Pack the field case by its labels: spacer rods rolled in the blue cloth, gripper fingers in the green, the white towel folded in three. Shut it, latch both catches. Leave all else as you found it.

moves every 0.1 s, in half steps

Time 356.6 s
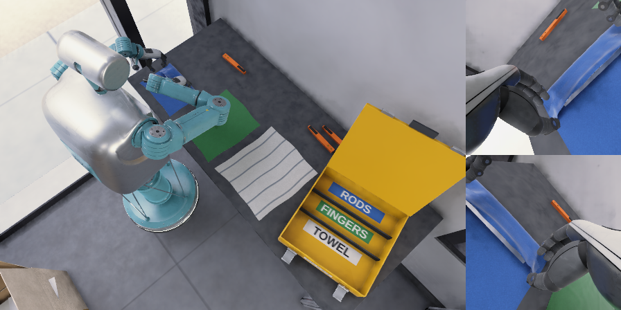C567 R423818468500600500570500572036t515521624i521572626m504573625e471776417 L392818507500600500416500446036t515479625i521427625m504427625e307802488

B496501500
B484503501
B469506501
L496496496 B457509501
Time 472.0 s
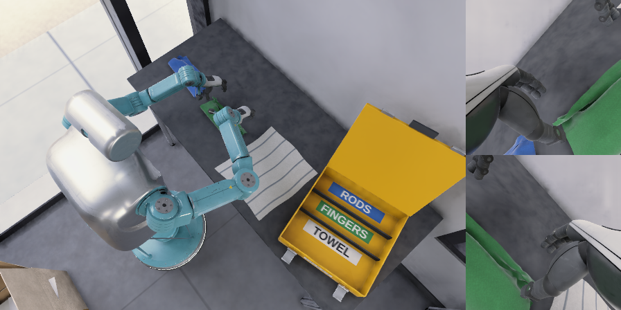C567 R494819428500600500572500569080t515500625i521595626m504594626e495772339 L463818467500600500415500447078t515500625i521406626m504407626e376797442

R474484498500504500500 L456484529500498500500
R472488498 L450488531
R472490498500504500500 L450490533500498500500t500501500
R472492496 L450490533
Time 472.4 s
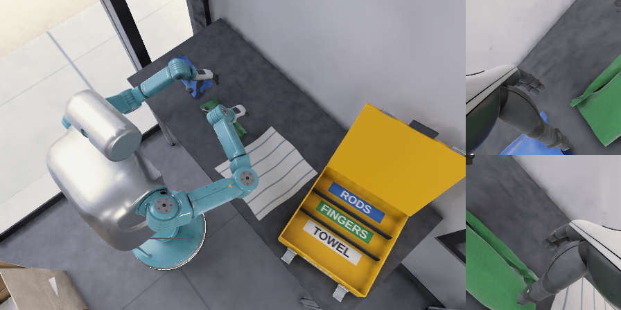C567 R488816427500600501574499567090t515494624i521599626m504599625e494772341 L453815474501600500416501446090t515506625i521401626m504401626e368797445

R470490496500504500500 L450490531
R470490498 L450488531
R470492498500504500500 L450488533500498500500
R470494500 L450492535
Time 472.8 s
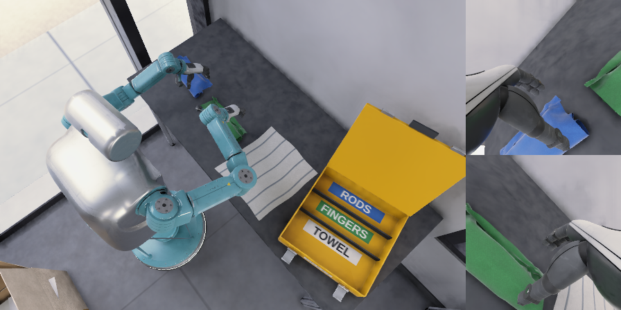C567 R482814427500600501576499565090t515494624i521599626m504599625e493772343 L442813481501600500416501445090t515506625i521401626m504401626e360797449

R466494506498502500500 L450494535
R461496510498504500500 L452498535
R459498514 L452500537
R459500514500502500500e480498529 L452500537
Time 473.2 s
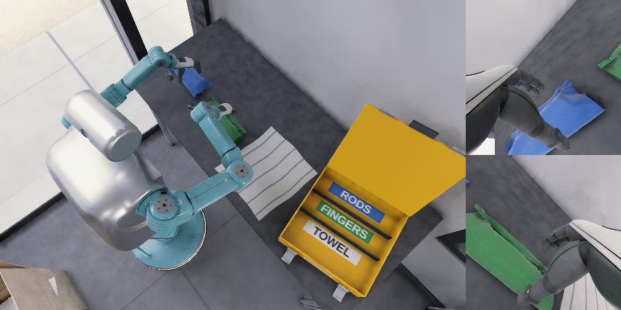C567 R474813429500600500577500564090t515494624i521599626m504599625e489773348 L432812489501600500416501445090t515506625i521401626m504401626e351795451

R461500514500502500500e480496527 L456500533
R467500512 L462500528
R475502509500502500500 L473500520
R482502507 L481500515
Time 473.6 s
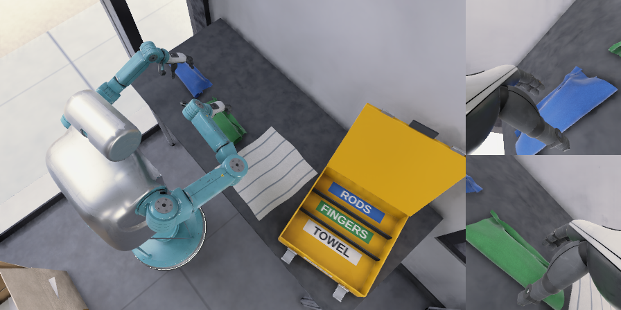C567 R467813431500600500578500563090t515494624i521599626m504599625e485773353 L424812495501600500416501445090t515506625i521401626m504401626e345794452

hold
hold
hold
R502504502t500502500i500498500m500498500 L502508504500498502500t500501500i500499500m500499500
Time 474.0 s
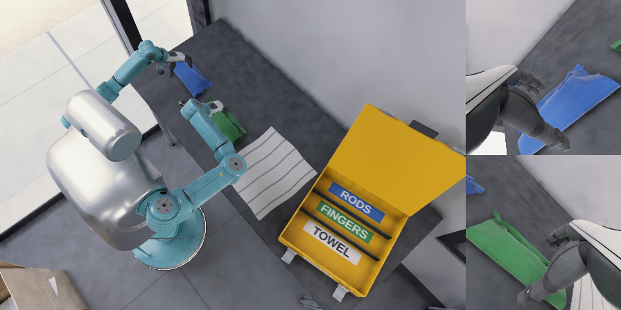C567 R466813432501600500578500562090t515494624i521599626m504599625e484773354 L422812496501600500416501445090t515506625i521401626m504401626e344793452

R502510506t500504501 L501514510500496502500
R504520508500502500500t500502500 L503522516500494500500
R506524508t500504501i500498501m500499500 L505528520500494500500
R505526510t500510501i500494501m500497500 L505532522500494502500
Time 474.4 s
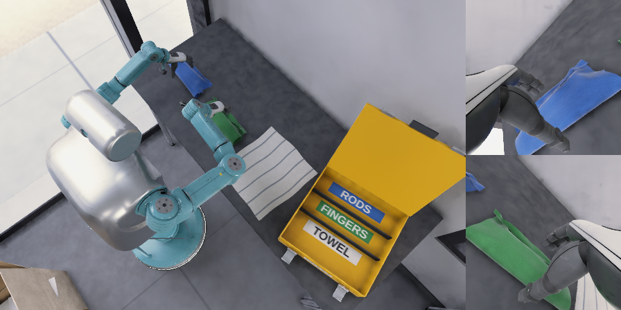C567 R466817433500600500579500562085t515498625i521597626m504597625e483774354 L423817499500600500419500442092t515507625i521399626m504400626e346794452

R505526510500502502500t500500499i500499500m500499500 L503530520500494502500
R502526506t500502500i500498500m500498500 L503528514500494500500
R502524502t500493499i500504499m500502500 L502526508
R502520502 L500522502
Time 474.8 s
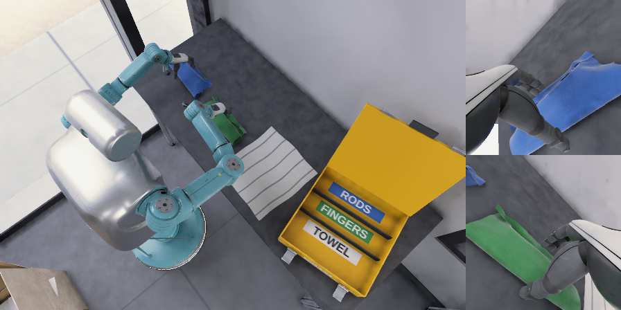C567 R467822435500600500579501561080t515500625i521595626m504596625e482777354 L424823503499600500421499439092t515507625i521399626m504400626e347795451

R500516502 L500516502
hold
L500502500
hold
hold
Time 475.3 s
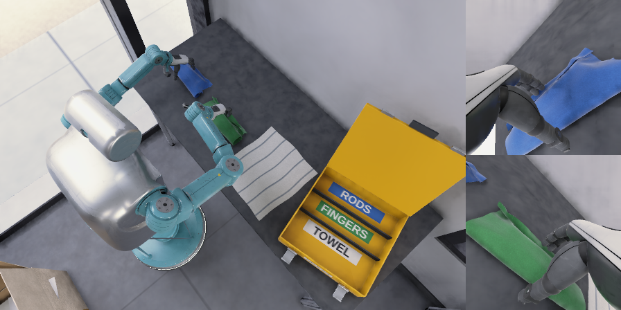C567 R467824435500600500579500561086t515496625i521597625m504598625e481778354 L424825503499600500421500439092t515507625i521399626m504400626e347796450

R500502500 L500502500
R500504500 L500504500
R502508500 L502506500
R502508500 L502506500
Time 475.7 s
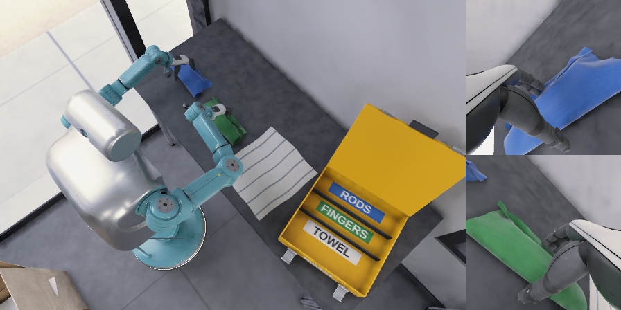C567 R467826435500600500579500561086t515496625i521597625m504598625e481778354 L424826503499600500421499439092t515507625i521399626m504400626e347796450

R500508500 L502506502
R500506500 L500508502
R500506500 L500508500
R500508500 L500508500
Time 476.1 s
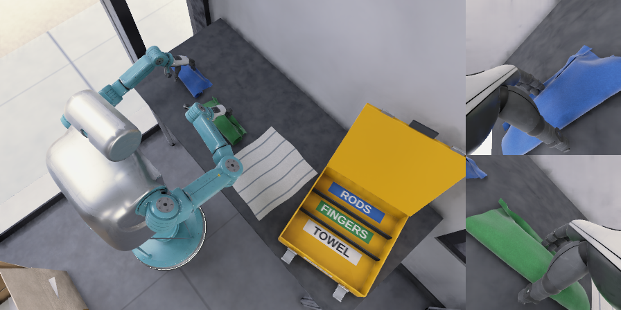C567 R467827435500600500579500561086t515496625i521597625m504598625e481779354 L424827503499600500421500439092t515507625i521399626m504400626e347796450

R500508500 L502506500
R500506500 L502506500
R500506500 L502506502
R500508500 L500508502
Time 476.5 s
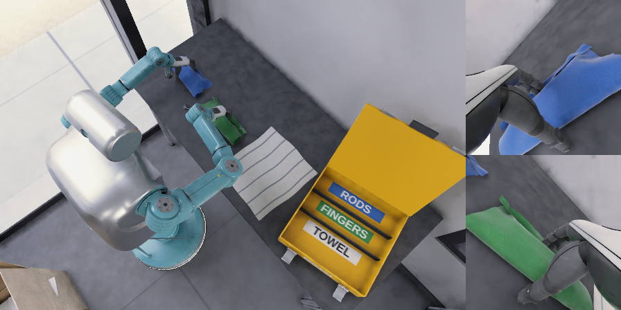C567 R467829435500600500579500561086t515496625i521597625m504598625e480779354 L424829503499600500421499439092t515507625i521399626m504400626e348796449

R500508500 L502506500
R502506500e502496500 L502508500
R502506500e504496500
hold
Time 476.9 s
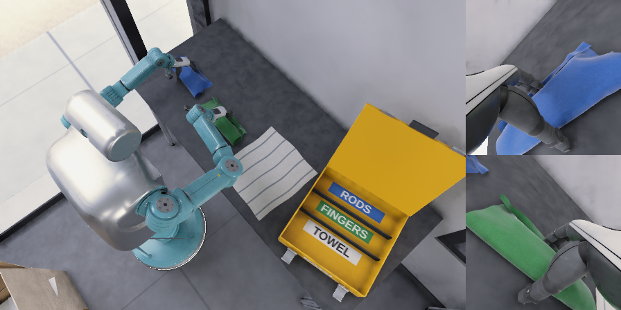C567 R468830435500600500579500561086t515496625i521597625m504598625e481779354 L425830504500600500421500439092t515507625i521399626m504400626e348797449

R500500500500500498500 L498502500
R500500500
hold
hold
R502500502t500504500i500495500m500495500 L502502502t500496500i500505500m500504500
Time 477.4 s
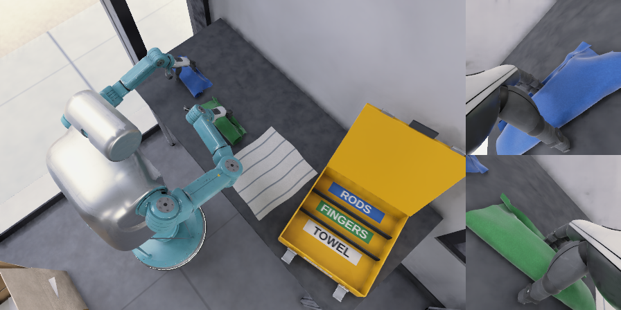C567 R468830435501600500579500561086t515496625i521597625m504598625e481779354 L425830504500600500421500439092t515507625i521400626m504400625e348797449

L504502504498500500500
R504500504i500496500m500495500 L504502504m500505500
R504500504t500503500i500496500m500495500 L504502502t500497500i500504500m500505500
R504500504t500503500i500496500m500495500 L504502502500500500500t500497500i500505500m500505500
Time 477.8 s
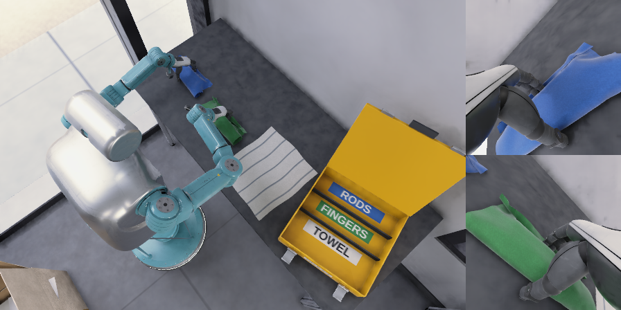C567 R468830436500600500579500561075t515501625i521591626m504591625e480779354 L425830504500600500421500439082t515502625i521406625m504405625e349797449

R504500504t500503500i500496500m500495500 L504502504t500496500m500505500
R504500504t500503500i500496500m500495500 L504502504i500505500m500505500
R504500502t500503500i500495500m500495500 L506502504t500497499i500505500m500505500
R504500502t500503500m500495500 Lt500497500i500505500m500505501
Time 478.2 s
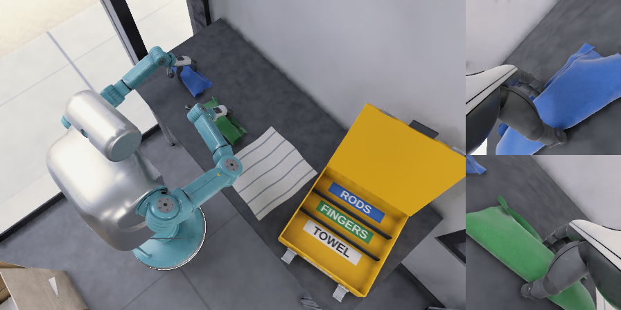C567 R469830436500600500579500561067t515504625i521586625m504586625e480779354 L426830505500600500421500439074t515499625i521410625m505409625e350796450

R504500502t500503500i500495500m500495500 L504502502t500496500i500505500m500505501
R502500502500500502500t500503500i500495500m500495500 Lt500494500i500505500m500505500
Rt500503500i500495500m500495500 Lt500495500i500505500m500505500
Rt500503500i500495500m500495500 Lt500495500i500505500m500505500
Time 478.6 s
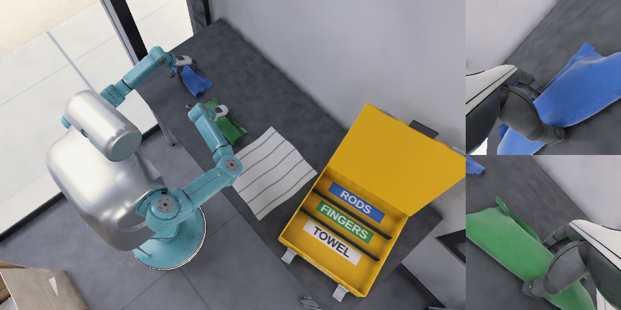C567 R469830437500600500579500561058t515508625i521580625m504580625e480779354 L427830505500600500421500439065t515495624i521416625m505414625e350796450

R500500500t500504500i500495500m500495500 Lt500495500i500505500m500505500
Ri500495500m500495500 Lt500495500i500505500m499505500
Rt500504500i500495500m500495500 Lt500495500i500505500m499505500
Rt500504500i500494500m500495500 Lt500495500i500505500m500505500
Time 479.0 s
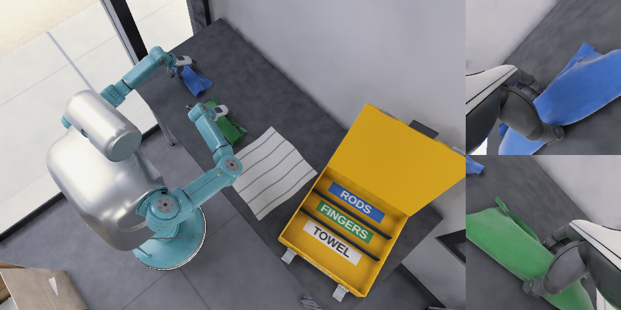C567 R470830437500600500579500561051t515509625i521575626m504575626e480779354 L427830505500600500421500439057t515492624i521420625m504419625e350796450

Rm500494500 Lt500495500i500505500m500505500
Rt500500499i500493500 Lt500499500i500505500m500505500
Ri500493499m500497499 Li500505500
Rt500501500i500492499m500499499 Lt500499500i500505500m500505500
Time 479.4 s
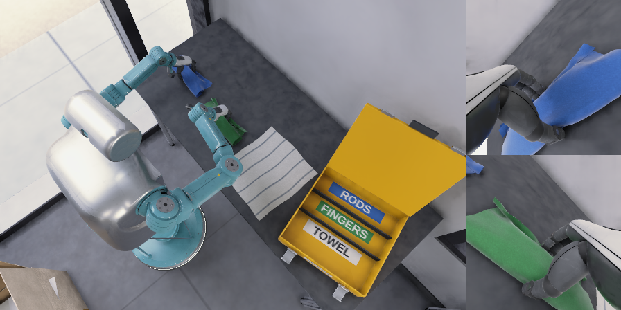C567 R470830437500600500579500561051t515506624i521571626m504571626e480779354 L427830505500600500421500439057t515494624i521422626m504422625e350796450

Ri500492499 Li500506500m500505500
Rt500507500i500496499m500498499 Lt500498500i500506500m500505500
Rt501515500i500492498m500496499 Li500507499m500505500
Rt501523499i499488497m500494499 Lt500497500i500507499m500505500
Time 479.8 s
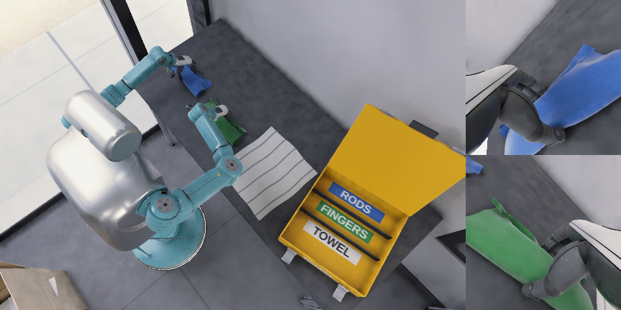C567 R469830437500600500579500561050t515506624i521571626m504570625e480779354 L427830505500600500421500439056t515497624i521425626m504425626e350796450

Rt502524498i499486496m500494498 Li500504500m500506500
Lt500497501i500501500
Rm500494498 Lt500495501i500502500m500501500
Ri500487497 Lt500487501i500507499m500503499
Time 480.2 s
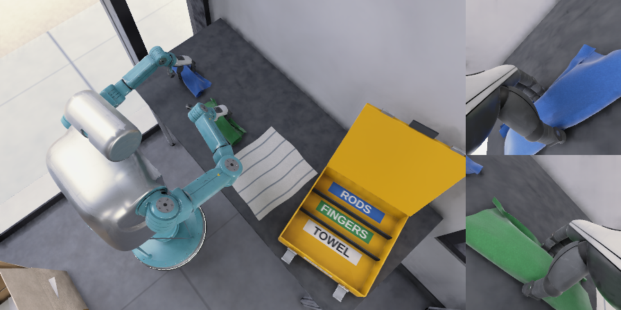C567 R469830437500600500579500561050t515506624i521570625m504570625e480779354 L427830505500600500421500439055t515497624i521426626m504426626e350796450

Lt501480499i500511497m500506498
Lt501476498i500514497m500507498
Lt501480498i500512497m500506499
Lt501484497i500512497m500507499
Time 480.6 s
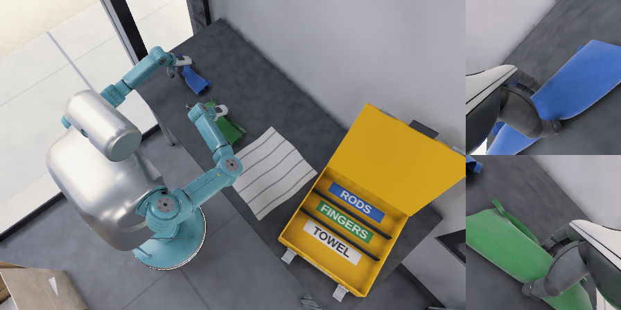C567 R469830437500600500579500561050t515506624i521571626m504570625e480779354 L427830505500600500421500439035t515482624i521434624m504432624e350796450

Lt501485497i500512497m500508499
Lt501484497i500512497m500508499
Lt501483497i499512497
Lt501482497i499512497m500508498
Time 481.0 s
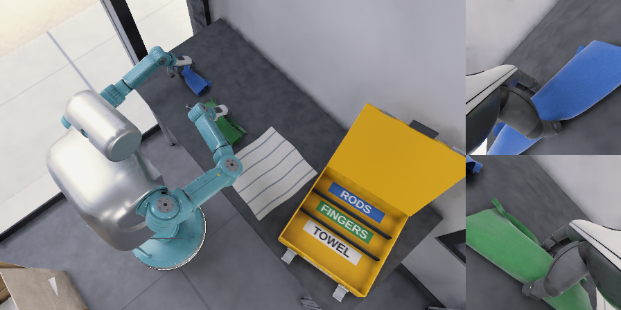C567 R469830437500600500579500561050t515506624i521571626m504570625e480779354 L427830505500600500421500439034t515484624i521436625m504434625e350796450

Li499513497m500508498
Lt501481497m500508498
Lm500509498
Lt501480496i500514496
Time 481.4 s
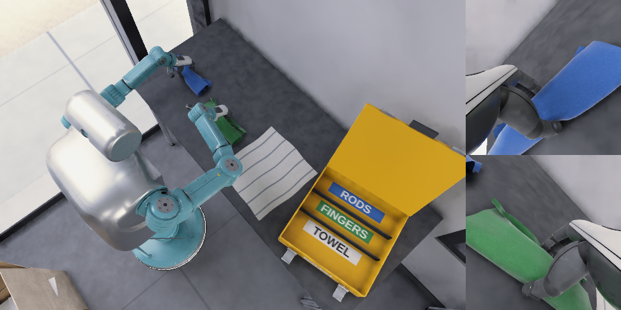C567 R469830437500600500579500561050t515506624i521571626m504570625e480779354 L427830505500600500421500439033t515484624i520437625m504435625e350796450

Lt501479496
hold
Lm501509498
hold
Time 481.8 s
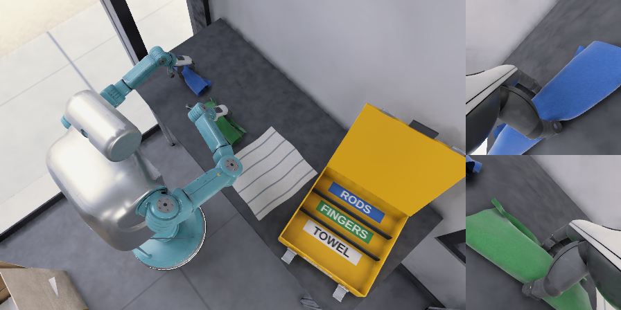C567 R469830437500600500579500561050t515506624i521571626m504570625e480779354 L427830505500600500421500439033t516484624i521437625m504435626e350796450

hold
Lt501478496i499514496m500509497
hold
hold
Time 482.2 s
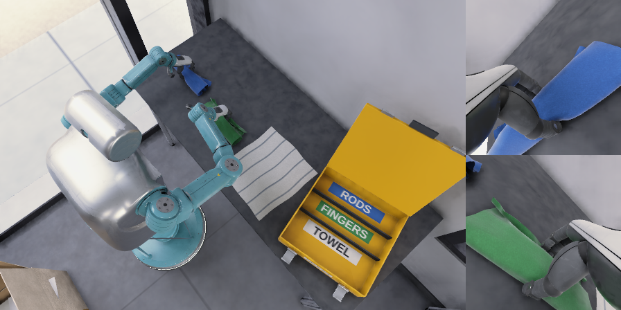C567 R469830437500600500579500561050t515506624i521571626m504570625e480779354 L427830505500600500421500439033t516485624i521437626m504436626e350796450

hold
hold
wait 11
R502502502
hold
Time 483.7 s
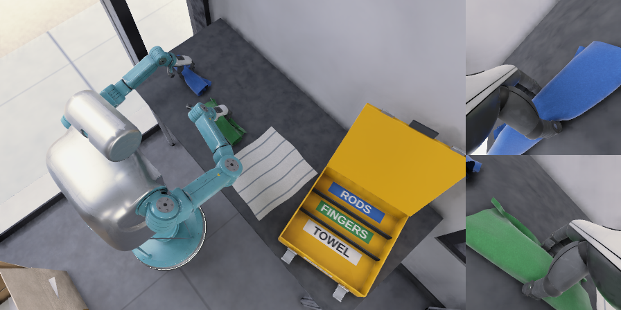C567 R470830437500600500579500561050t515506624i521570626m504570625e480779354 L427830505500600500421500439033t516484624i521437626m504436626e350796450

hold
hold
Li500514495
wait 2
Lt501477496
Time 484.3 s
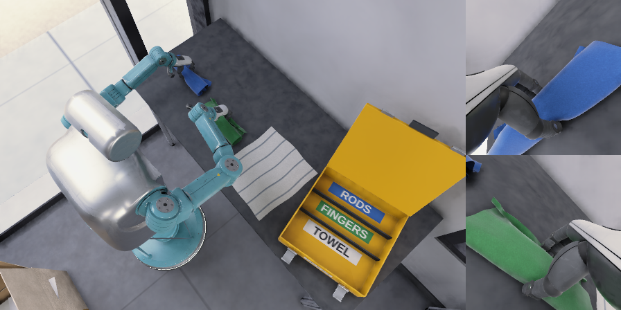C567 R470830437500600500579500561050t515506624i521570626m504570625e480779354 L427830505500600500421500439033t516485625i521438626m504436625e350796450

hold
hold
R500500500 L500500500
R500496500 L500496500
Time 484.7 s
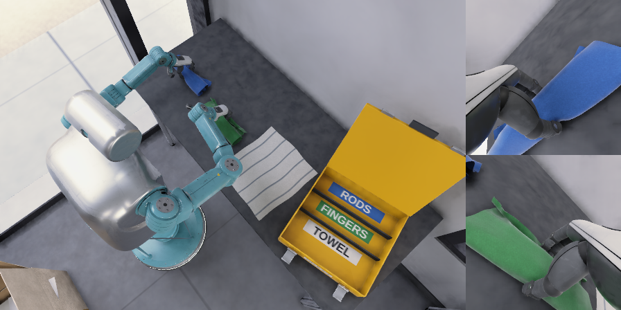C567 R470830437500600500579500561050t515506624i521571626m504570625e480779354 L427830505500600500421500439033t516485625i522438625m504436625e350796450

R500492500 L500492500
R500488500 L500486500
R500484500 L500482502m500509497
R500484500 L502482502
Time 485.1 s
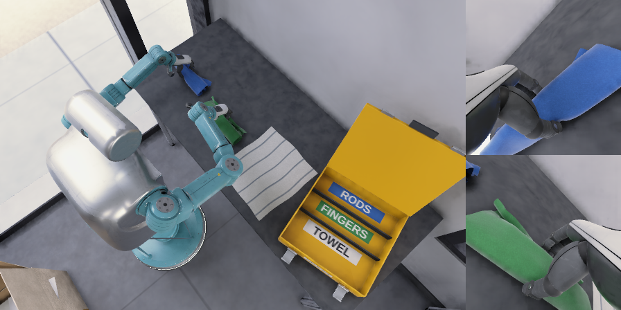C567 R470827437500600500579500561050t515506624i521571626m504570625e481778354 L427828505500600500421500439032t516485625i522438625m504437625e350796450

R500484500 L502484500
R500486500 L500482500
R500486500 L500482500i499514495
R500486500 L500484500
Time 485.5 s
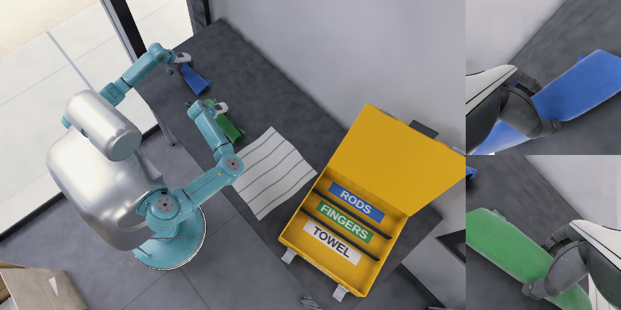C567 R470824437500600500579500561050t515506624i521571626m504570625e481777355 L427824505500600500421500439020t515477624i522442624m504442624e351795451

R500488500 L500486500t502478496i499514496m501506498
R500490500 L500488500t501485496i499509498m501506498
R500492500 L500490500m500504500
R500492500 Lt500492498i499508498m500504500
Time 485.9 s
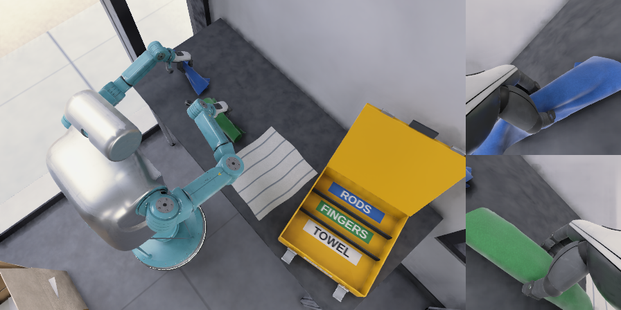C567 R470823437500600500579500561050t515506624i521571626m504570625e482776355 L427822506500600500421500439002t516465622i521449623m504447623e351794452

Lm500504500
Lt501491497i499509497m500504499
Lt501490497i499510497m500504499
L500498498
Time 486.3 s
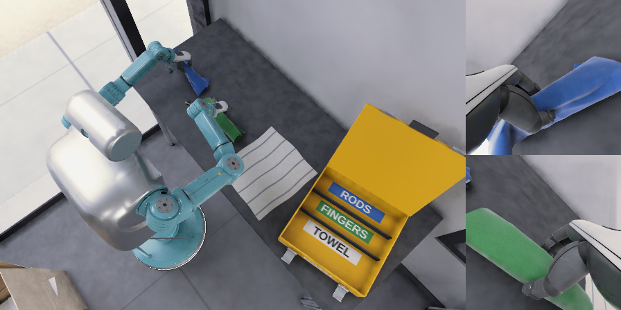C567 R470822437500600500579500561050t515506624i521571626m504570625e482776355 L427822506500600500421500439000t516464622i520451624m504451623e351794452

Lt501489497m500503500
Lt501488497i500511496m500503500
Li500511496
Lt501487496i499512495m500504499
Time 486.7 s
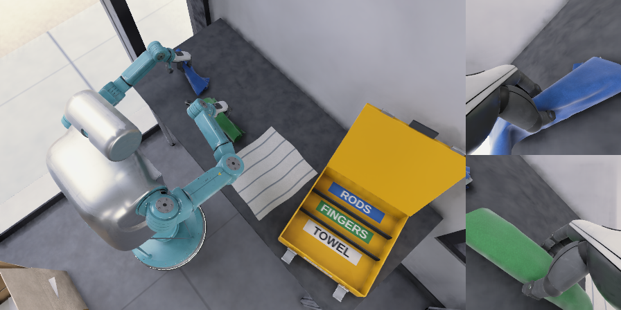C567 R470822437500600500579500561050t515506624i521571626m504570625e482776355 L427822505500600500421500439000t515465623i522451625m504453623e351794452

Lt501486496
Li498512495
Li500513495
Lm501504499
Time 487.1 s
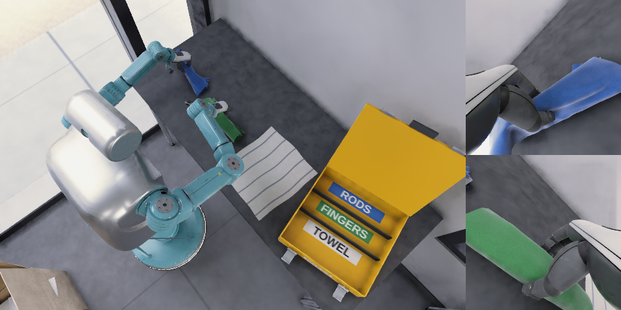C567 R470822437500600500579500561050t515506624i521571626m504571625e482776355 L427822505500600500421500439000t514465623i517451625m504454624e351794452

Lt503485495m501504498
Li502514494
Lt502484495
hold
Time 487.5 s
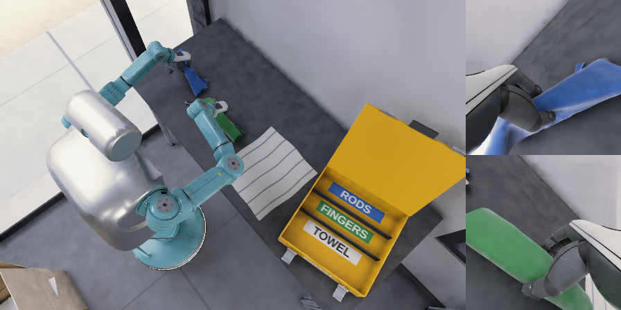C567 R470822437500600500579500561050t515506624i521571626m504571625e482776355 L427822505500600500421500439000t515465623i524454624m504455624e351794452

Lt502484495m500504498
Li495510495
hold
hold
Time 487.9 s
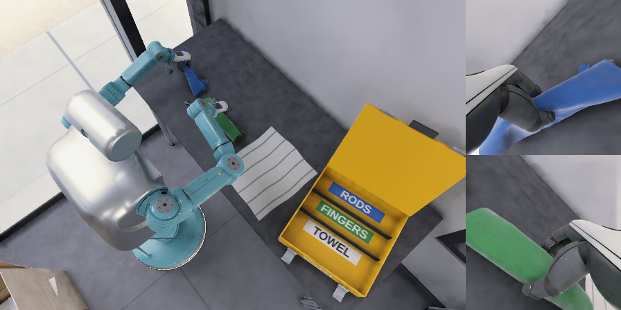C567 R470822437500600500579500561050t515506624i521571626m504571625e482776355 L427822505500600500421500439000t514465623i521453625m504455624e351794452

Li498512494
Lt503484495
hold
hold
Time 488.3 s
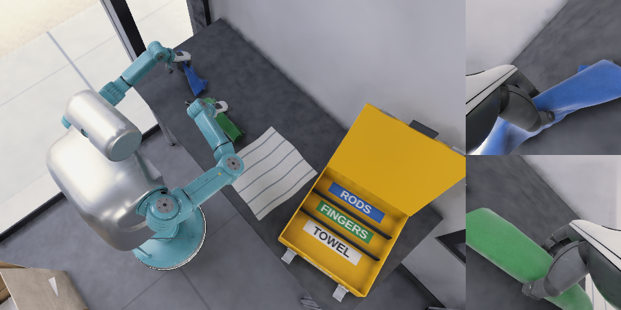C567 R470822437500600500579500561050t515506624i521571626m504571625e482776355 L427822505500600500421500439000t513465623i517452624m503455624e351794452

hold
hold
hold
hold
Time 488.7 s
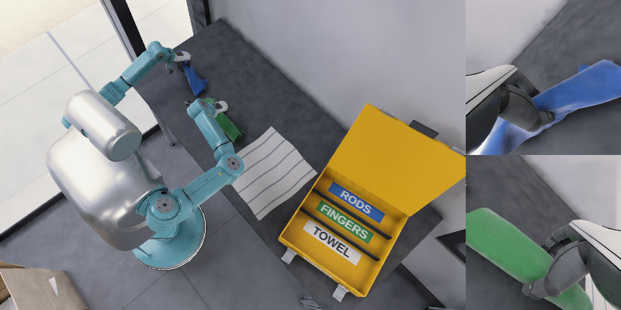C567 R470822437500600500579500561050t515506624i521571626m504571625e482776355 L427822505500600500421500439000t514465623i517452624m503455624e351794452

hold
hold
hold
hold
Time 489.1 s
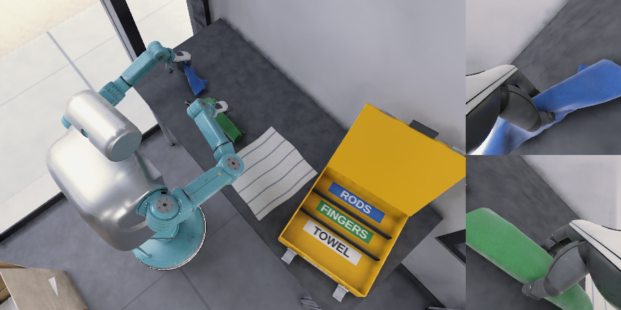C567 R470822437500600500579500561050t515506624i521571626m504571625e482776355 L427822505500600500421500439000t514465623i517451624m503455624e351794452

hold
hold
hold
hold
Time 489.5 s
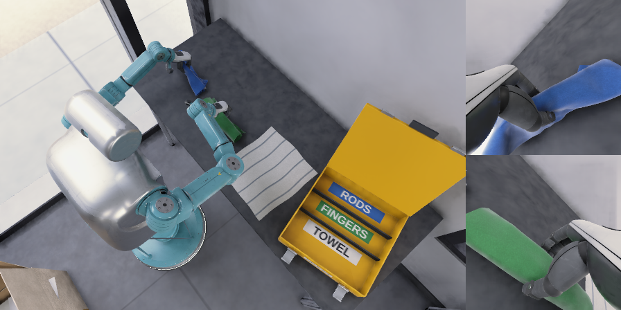C567 R470822437500600500579500561050t515506624i521571626m504571625e482776355 L427822505500600500421500439000t514466623i517451624m504455623e351794452

hold
hold
hold
hold
